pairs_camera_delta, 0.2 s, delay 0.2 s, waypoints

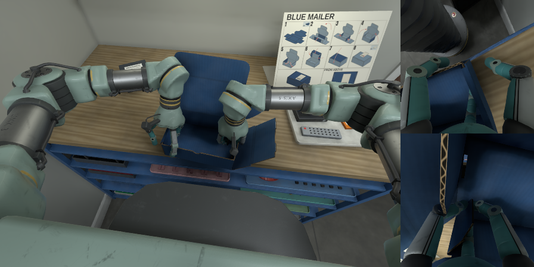R 107 27 654, 6 47 88, -83 -46 30, 2, tips 0 -7 146, 5 8 146, -7 8 147. L -108 37 621, -13 80 58, -98 -17 1, 73, tips 0 46 146, 39 -23 146, -42 -8 145. Base. Head 7 55. Camera 1430, 0 -57 -82

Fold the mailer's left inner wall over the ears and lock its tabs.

R: position x=+4 y=+7 z=+10 rotation rx=-1.2 ry=+0.1 rz=+0.0 grip=-2 thumb thumb_x=+0 thumb_y=+2 thumb_z=-1 index index_x=+0 index_y=-6 index_z=+0 middle middle_x=+2 middle_y=-5 middle_z=-2 | L: position x=-10 y=-6 z=+2 rotation rx=+0.1 ry=+0.8 rz=+2.4 grip=-3 thumb thumb_x=+0 thumb_y=+1 thumb_z=+0 index index_x=+0 index_y=+0 index_z=+0 middle middle_x=+3 middle_y=+3 middle_z=-1 | base forward=+1 left=+1 turn_left=+0.0 | head pan=+0.1 tilt=-0.1
